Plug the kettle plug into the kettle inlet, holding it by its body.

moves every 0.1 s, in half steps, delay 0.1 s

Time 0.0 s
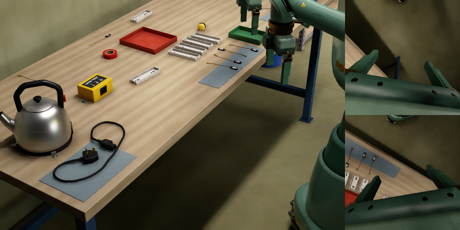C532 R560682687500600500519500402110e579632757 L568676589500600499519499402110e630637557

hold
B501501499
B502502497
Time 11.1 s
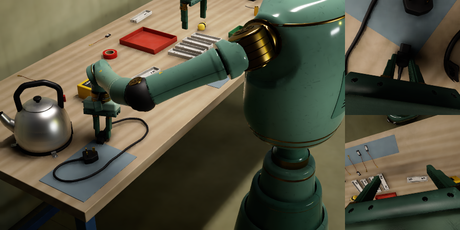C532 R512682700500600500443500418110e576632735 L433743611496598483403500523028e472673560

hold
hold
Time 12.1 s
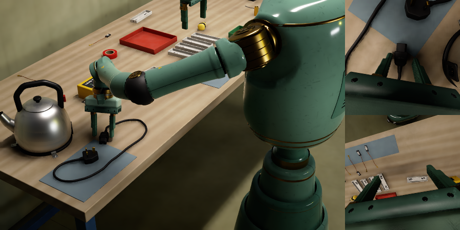C532 R512682700500600500443500418110e576632735 L433742611494593464402501518048e471673568

L503498501466494506500
L500500500468492506500
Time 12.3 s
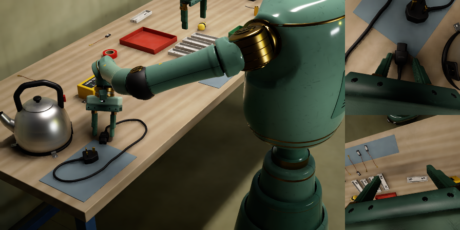C532 R512682700500600500443500418110e576632735 L433742611493587452401501516048e472673576

L500500500474494504500
L502500499482496503500
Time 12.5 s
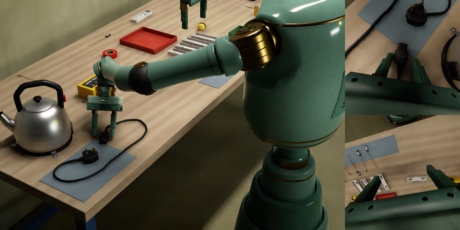C532 R512682700500600500443500418110e576632735 L433742611493581442401501513048e473674583

L502498499488498502500
hold
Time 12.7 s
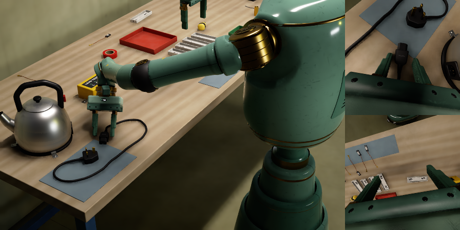C532 R512682701500600500443500418110e576632735 L433742611493578437401500512048e474675588

L500500500498500501500
hold
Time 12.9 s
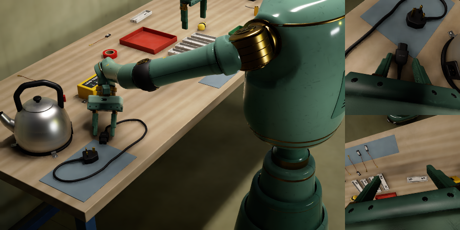C532 R512682700500600500443500418110e576632735 L433742611493577436401501511048e475675590

L502500499
hold
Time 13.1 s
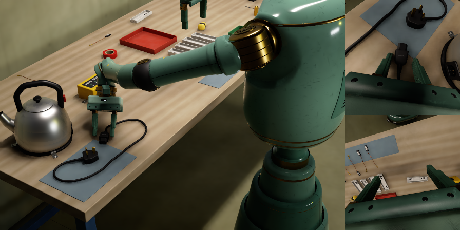C532 R512682700500600500443500418110e576632735 L433743611493577436401500511048e475675590

L502498499500500500496
L504502499500494500500
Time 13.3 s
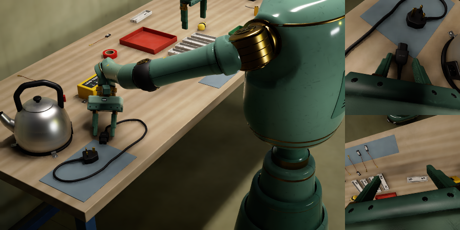C532 R512682700500600500443500418110e576632735 L433742611493577436401500511046e475675590

L508504498500490500500
hold
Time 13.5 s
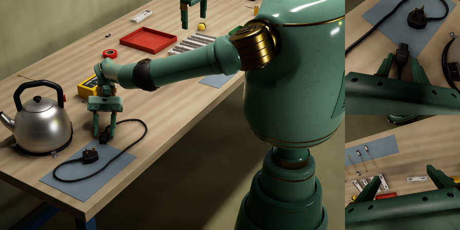C532 R512682700500600500443500418110e576632735 L434743611495577436400500508044e475675591

hold
L502500499
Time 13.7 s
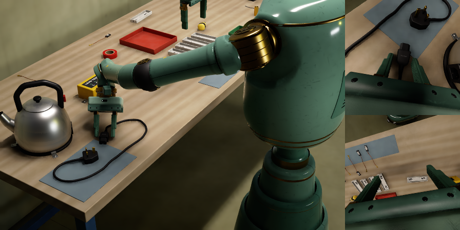C532 R512682700500600500443500418110e576632735 L434743611496577436400500507044e476675591

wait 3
L500498500500498500460
L500498500500498500460
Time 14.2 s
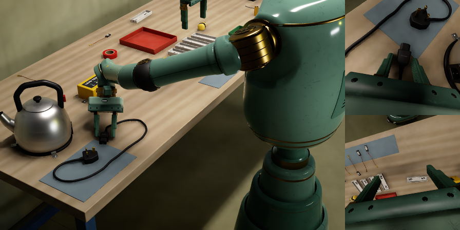C532 R512682700500600500443500418110e576632735 L434743611496577436400500507044e476675591

L502498499500500500465
hold
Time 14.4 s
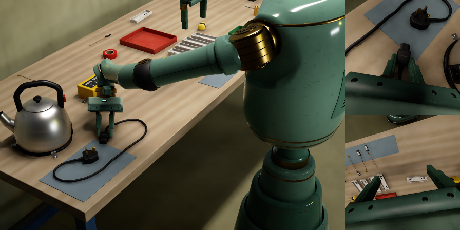C532 R512682700500600500443500418110e576632735 L434743611496576436400501506028e476675591

hold
hold
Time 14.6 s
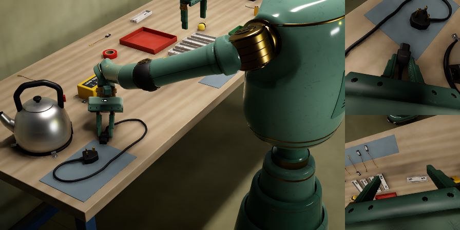C532 R512682700500600500443500418110e576632735 L434743611496576436400500506027e476675591

L498494501501504502500
L496490501501510502500
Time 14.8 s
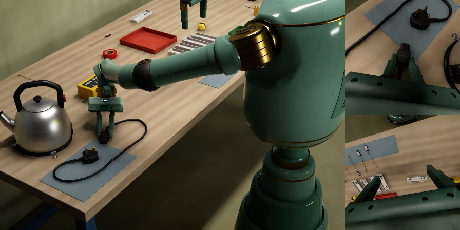C532 R512682700500600500443500418110e576632735 L434743611496576436400501506027e476675591

L494488502500518500500
L492486502500524500500
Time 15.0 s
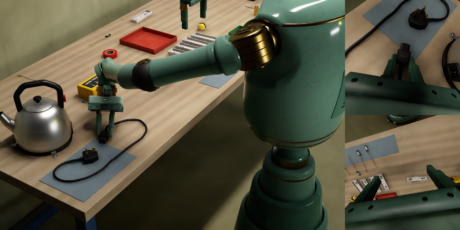C532 R512682700500600500443500418110e576632735 L434742611493577436400500510027e475675590

L491486505500530500500
L490488507498534501500
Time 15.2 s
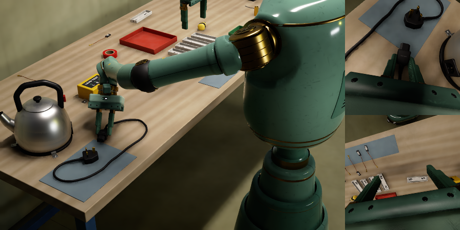C532 R512682700500600500443500418110e576632735 L433741611488577437402500519027e474674587

L490490507498536501500
L490490507501536502500
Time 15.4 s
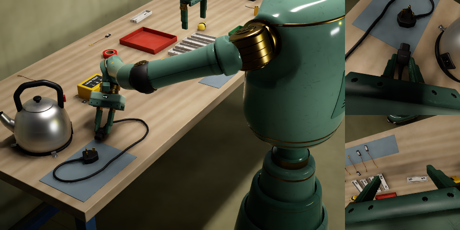C532 R512682700500600500443500418110e576632735 L432740612482577438404500528027e473674585

L490492509501538502500
L490492509500536500500
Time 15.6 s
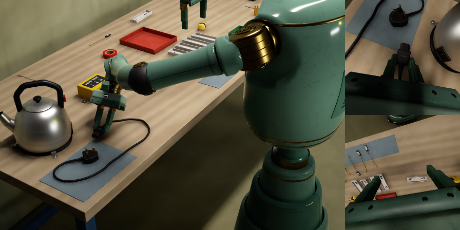C532 R512682700500600500443500418110e576632735 L431739613471576442410499544027e473673582

L490494509500536500500
L490494509501536502500
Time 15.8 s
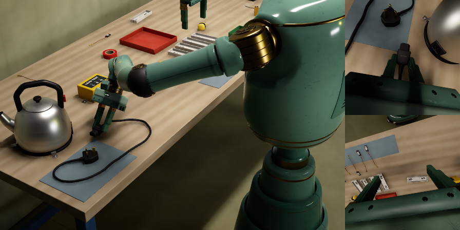C532 R512682700500600500443500418110e576632735 L429738614463576447417499556027e472673579

L490494509501538502500
L492494509500538500500
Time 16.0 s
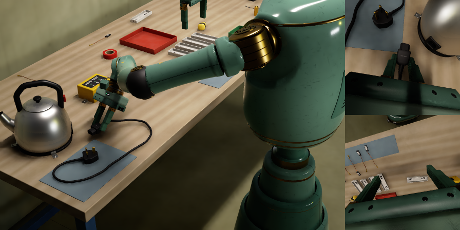C532 R512682700500600500443500418110e576632735 L428737615456576452426499567027e472673576

L493494511501536502500
L491496511501536502500
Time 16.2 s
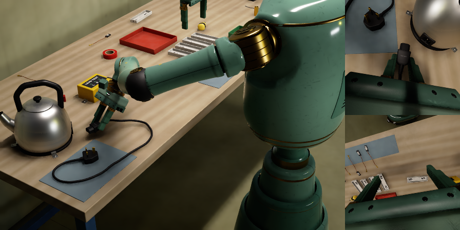C532 R512682700500600500443500418110e576632735 L427737616449576459436499577027e471673572

L491496511501538502500
L490498509500536500500
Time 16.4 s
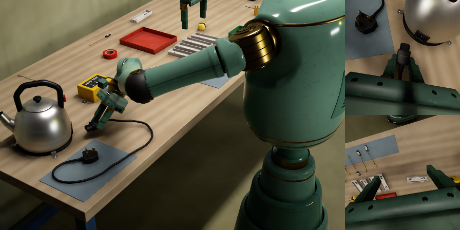C532 R512682700500600500443500418110e576632735 L426736618444576466447499585027e471673569

L490498507500532500500
L490498507501528502500
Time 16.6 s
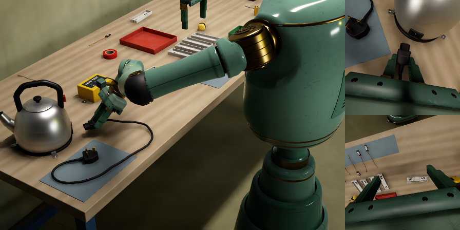C532 R512682700500600500443500418110e576632735 L425736619440575474459499591027e471672566

L489498505503522501500
L490498501502514499500
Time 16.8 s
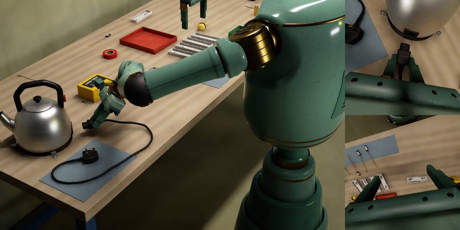C532 R512682700500600500443500418110e576632735 L424736620437575481469499595027e471671563

L494498500
hold
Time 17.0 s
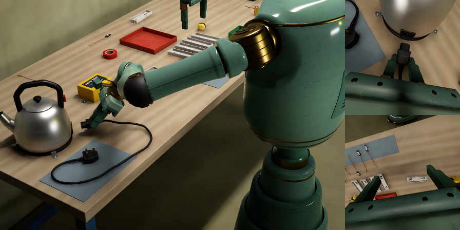C532 R512682700500600500443500418110e576632735 L423736620436576485474498597027e471671562

hold
hold
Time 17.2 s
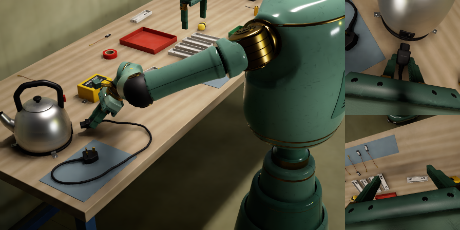C532 R512682700500600500443500418110e576632735 L423736620436576485475498597027e471671562

L494502495498502501500
L486506494496502501500
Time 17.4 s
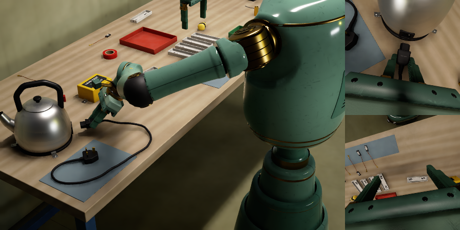C532 R512682700500600500443500418110e576632735 L422736620436576485475498597027e471671562

L479506492496500499500
L475504493496500499500
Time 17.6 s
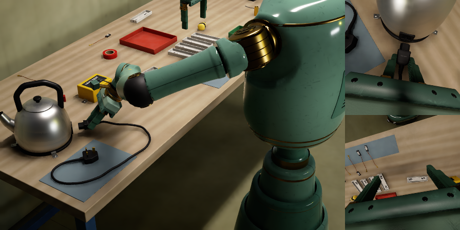C532 R512682700500600500443500418110e576632735 L420737619436575484475500597027e471671562

L477500494
L482498495
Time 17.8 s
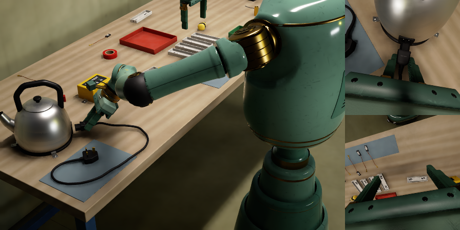C532 R512682700500600500443500418110e576632735 L418738619437575483475501597027e471671563

L486498494
L488498495
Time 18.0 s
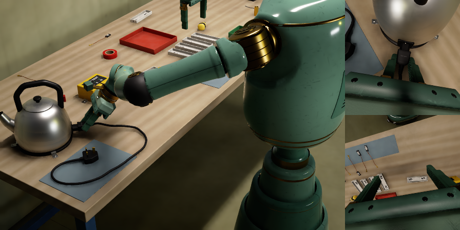C532 R512682700500600500443500418110e576632735 L416738618436575483475501597027e471671563

L492498496
hold
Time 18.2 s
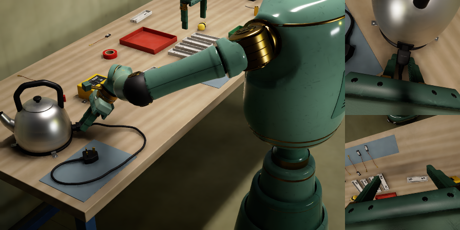C532 R512682700500600500443500418110e576632735 L415738618436575483475501597027e471671563

L497498499
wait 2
L491498497
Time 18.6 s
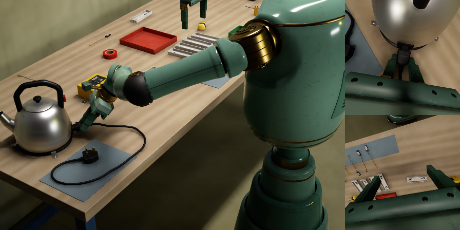C532 R512682700500600500443500418110e576632735 L415738618437575483475501597027e471671563

L482498495
L475498493
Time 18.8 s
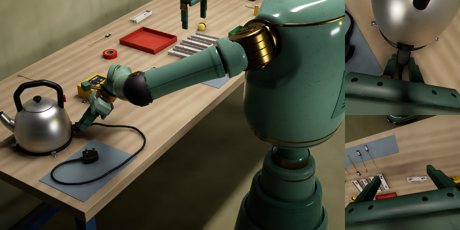C532 R512682700500600500443500418110e576632735 L414738618437575483475501597027e471671563

L470498492
L465498490
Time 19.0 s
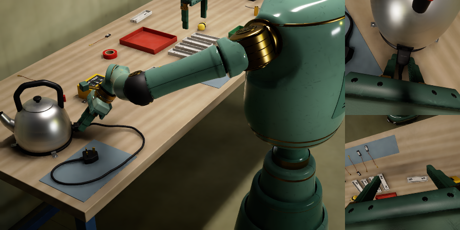C532 R512682700500600500443500418110e576632735 L413738617437576483475501597027e471671564

L461498489
hold
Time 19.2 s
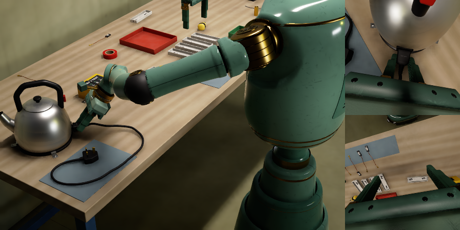C532 R513682700500600500443500418110e576632735 L412738617438577483475501597027e471671564

L468498491
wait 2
L477498493
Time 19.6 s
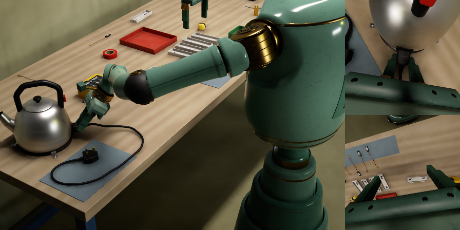C532 R513682700500600500443500418110e576632735 L412738617439577483475501597027e471670564

L488498495e497494499
L497498499
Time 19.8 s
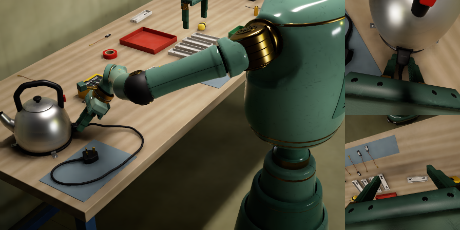C532 R512682700500600500443500418110e576632735 L412738617438577483475501597027e471670564

L504498501
L506498500
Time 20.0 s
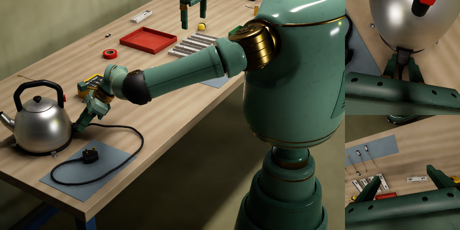C532 R511682700500600500443500418110e576632735 L412738617437576483475501597027e470670564

hold
hold
